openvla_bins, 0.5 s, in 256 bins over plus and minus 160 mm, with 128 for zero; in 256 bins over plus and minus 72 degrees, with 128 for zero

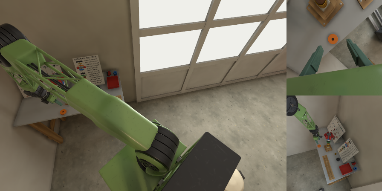R -717 67 1101, 5 45 89, 96 22 -17, 72. Base. Camera 1066, 0 -60 -80

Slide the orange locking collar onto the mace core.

117 165 179 113 124 129 177 128 128 128
